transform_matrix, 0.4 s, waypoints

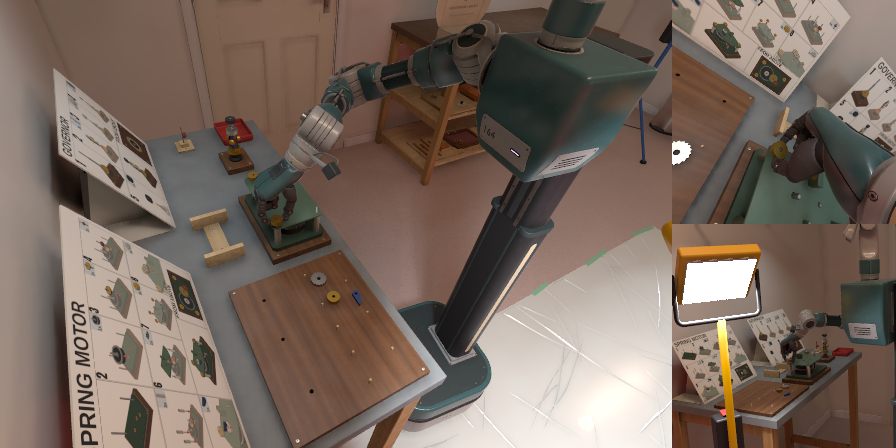R 528 -124 97, 1 0 -100, 100 5 1, 13, tips 15 27 125, 15 66 126, 7 44 69, -10 41 62, -22 41 56. Base. Camera 658 472 671, -30 -65 -70, -93 36 7
matrix: -0.055 0.998 0.006 0.528 0.999 0.055 -0.004 -0.124 -0.004 0.006 -1.000 0.097; gripper: 0.013; thumb: 0.015 0.027 0.125; index: 0.015 0.066 0.126; middle: 0.007 0.044 0.069; ring: -0.010 0.041 0.062; little: -0.022 0.041 0.056
base: 0.000 0.000 0.000

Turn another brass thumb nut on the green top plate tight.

matrix: -0.054 0.999 0.006 0.528 0.999 0.054 -0.003 -0.123 -0.004 0.006 -1.000 0.097; thumb: 0.000 0.029 0.125; index: 0.030 0.064 0.126; little: -0.021 0.041 0.055
